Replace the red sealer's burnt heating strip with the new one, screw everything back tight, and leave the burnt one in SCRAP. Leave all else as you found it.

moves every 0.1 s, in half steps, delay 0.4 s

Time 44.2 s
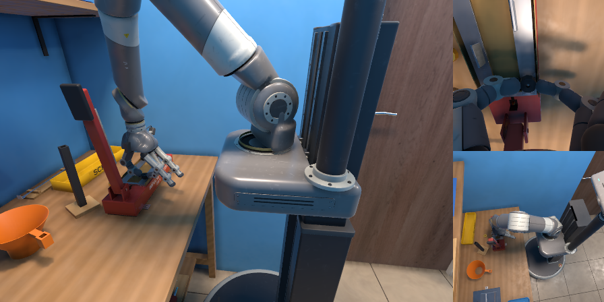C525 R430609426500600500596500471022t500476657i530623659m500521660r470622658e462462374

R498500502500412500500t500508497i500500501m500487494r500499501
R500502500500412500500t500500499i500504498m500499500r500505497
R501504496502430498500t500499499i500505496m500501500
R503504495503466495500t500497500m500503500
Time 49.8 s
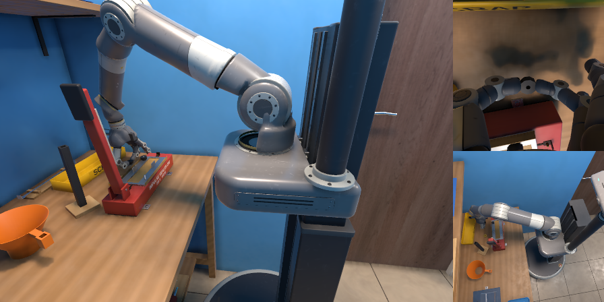C525 R396622475505599512530488594019t500477658i530595676m500519659r470599675e444489411

Rt500495500m500503499
R502500500t500494500i500511494m500505500r500512492
Rt500497500i500514492r500515491
Ri500521487r500516490
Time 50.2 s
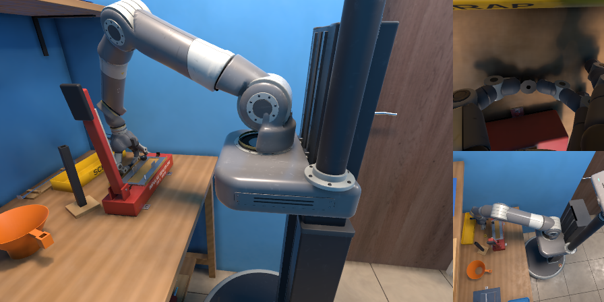C525 R396627475503599512530488595023t500476658i530595676m500522660r470599675e443492413

R500496500i500516489r500515489
R500482500i500512492
R502464500500502500500i500508494r500507494
R507442496498510500500i500506496r500505496
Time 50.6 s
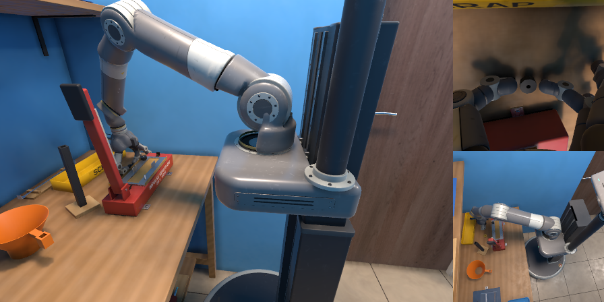C525 R396627475504599512530488595032t500471658i530605670m500526660r470611668e443492413

R515426493496518503500i500504497
R532424485495526503500i500503498
R547430478492530502500
R555440471492532502500r500502498
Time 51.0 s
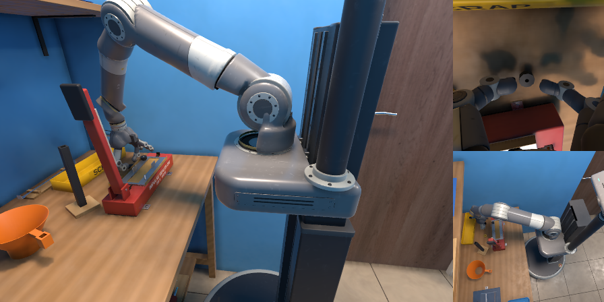C525 R396623475504599512531488594033t500471658i530620660m500527660r470621660e444490412

R558450466493532504500r500502498
R558464464493530504500
R553478467493524504500
R533496479494516501500
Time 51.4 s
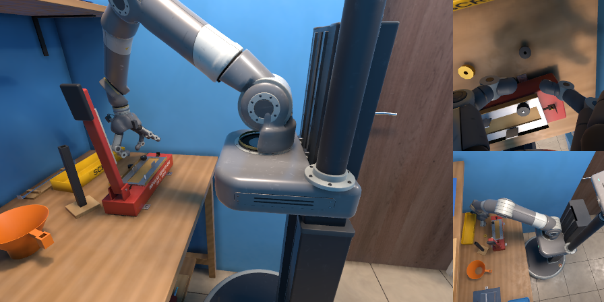C525 R404605471503600507551493586033t500471658i530624657m500527660r470623658e451477408

R516508491496508501500
R505510497
hold
hold
